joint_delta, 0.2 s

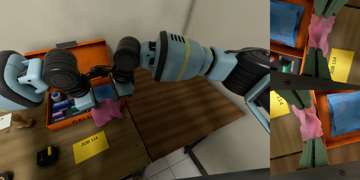R joints 112 16 -86 95 86 -77 -29, 491 38 926, 5 27 -96, 95 29 13, 3. L joints 106 38 -79 118 76 -89 5, 465 113 926, 18 -12 -98, -95 -29 -13, 3. Torso joints 405. Base. Head -6 49. Camera 192 -8 1307, 66 -7 -75, -10 -100 0

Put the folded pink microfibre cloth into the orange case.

R491491496472486511481501 L492501493482480511482501 B500500500
